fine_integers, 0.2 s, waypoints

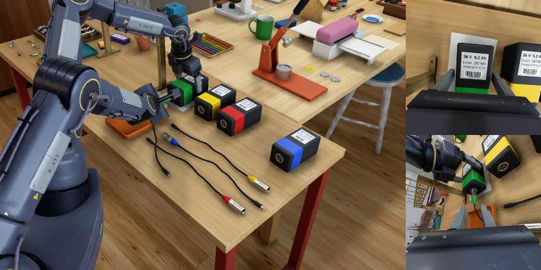R 275 485 94, 13 88 -45, 51 -45 -73, 33. L 356 653 59, 16 18 -97, 75 -66 0, 84. Camera 419 -531 761, -1 79 -62, 100 3 3
27522,48508,9401,-20166,-4813,-4674,3341,35578,65277,5891,-27530,-12462,-3388,8393

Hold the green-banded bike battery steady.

26862,45833,10721,-20207,-4849,-4647,3341,35239,64875,9377,-27507,-12471,-3418,8393
